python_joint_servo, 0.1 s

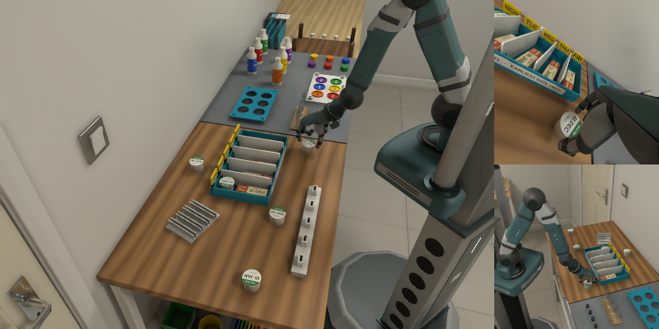R joints -27 24 143 -25 5, 411 198 41, -2 5 -100, 92 38 0, 37, tips 15 11 124, 15 83 126, 6 43 74. Torso joints 667. Base. Camera -370 969 866, 63 -41 -65, -55 -83 -1
arm.servo_j([-0.468, 0.417, 2.502, -0.429, 0.095])
arm.gripper.move(0.037)
arm.move_thumb(0.015, 0.011, 0.124)
arm.move_index(0.015, 0.083, 0.126)
arm.move_middle(0.006, 0.043, 0.074)
torso.move(0.667)
base.move(0.000, 0.000, 0.000)

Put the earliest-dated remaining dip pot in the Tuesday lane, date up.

arm.servo_j([-0.468, 0.429, 2.503, -0.444, 0.095])
arm.gripper.move(0.038)
arm.move_thumb(0.015, 0.010, 0.124)
arm.move_middle(0.006, 0.043, 0.075)
